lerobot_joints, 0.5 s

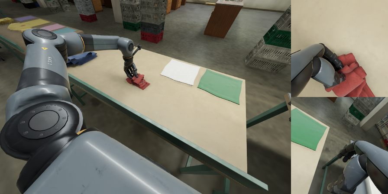R joints 108 108 -102 110 -98 62 -133, 529 -365 1000, 0 0 -100, 94 -33 0, 70, tips 17 4 123, 27 90 125, 6 90 124, -16 90 121. L joints 79 79 -96 72 -73 70 -96, 581 365 836, -11 -59 -80, -16 -79 60, 4, tips 17 -35 123, 24 -56 124, 6 -56 124, -13 -51 121. Torso joints 560. Base. Head 28 52. Camera 116 36 1308, 54 29 -79, 47 -88 0
{"right_j1.pos": 107.6, "right_j2.pos": 107.8, "right_j3.pos": -102.0, "right_j4.pos": 110.5, "right_j5.pos": -98.1, "right_j6.pos": 62.1, "right_j7.pos": -133.2, "right_grip.pos": 73, "right_thumb_x.pos": 16.9, "right_thumb_y.pos": 3.6, "right_thumb_z.pos": 123.2, "right_index_x.pos": 27.5, "right_index_y.pos": 89.7, "right_index_z.pos": 124.6, "right_middle_x.pos": 5.6, "right_middle_y.pos": 90.1, "right_middle_z.pos": 124.2, "right_ring_x.pos": -16.5, "right_ring_y.pos": 90.3, "right_ring_z.pos": 121.2, "left_j1.pos": 79.0, "left_j2.pos": 79.3, "left_j3.pos": -96.4, "left_j4.pos": 72.2, "left_j5.pos": -72.5, "left_j6.pos": 70.1, "left_j7.pos": -96.4, "left_grip.pos": 5, "left_thumb_x.pos": 16.8, "left_thumb_y.pos": -35.4, "left_thumb_z.pos": 123.0, "left_index_x.pos": 24.3, "left_index_y.pos": -56.2, "left_index_z.pos": 124.1, "left_middle_x.pos": 5.6, "left_middle_y.pos": -56.3, "left_middle_z.pos": 124.0, "left_ring_x.pos": -12.9, "left_ring_y.pos": -51.3, "left_ring_z.pos": 121.2, "t1.pos": 560.3, "forward.pos": 0.0, "left.pos": 0.0, "turn_left.pos": 0.0, "pan.pos": 27.9, "tilt.pos": 52.0}

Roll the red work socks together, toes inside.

{"right_j1.pos": 107.6, "right_j2.pos": 107.9, "right_j3.pos": -102.0, "right_j4.pos": 110.5, "right_j5.pos": -98.1, "right_j6.pos": 62.0, "right_j7.pos": -133.3, "right_grip.pos": 73, "right_thumb_x.pos": 17.0, "right_thumb_y.pos": 3.5, "right_thumb_z.pos": 123.2, "right_index_x.pos": 27.2, "right_index_y.pos": 90.3, "right_index_z.pos": 124.5, "right_middle_x.pos": 5.6, "right_middle_y.pos": 90.3, "right_middle_z.pos": 124.2, "right_ring_x.pos": -16.2, "right_ring_y.pos": 90.5, "right_ring_z.pos": 121.2, "left_j1.pos": 80.4, "left_j2.pos": 79.5, "left_j3.pos": -96.7, "left_j4.pos": 73.6, "left_j5.pos": -74.8, "left_j6.pos": 70.7, "left_j7.pos": -94.4, "left_grip.pos": 1, "left_thumb_x.pos": 16.7, "left_thumb_y.pos": -36.9, "left_thumb_z.pos": 123.6, "left_index_x.pos": 24.3, "left_index_y.pos": -54.8, "left_index_z.pos": 124.2, "left_middle_x.pos": 5.6, "left_middle_y.pos": -55.4, "left_middle_z.pos": 124.2, "left_ring_x.pos": -13.0, "left_ring_y.pos": -50.3, "left_ring_z.pos": 121.2, "t1.pos": 560.3, "forward.pos": 0.0, "left.pos": 0.0, "turn_left.pos": 0.0, "pan.pos": 27.8, "tilt.pos": 52.0}
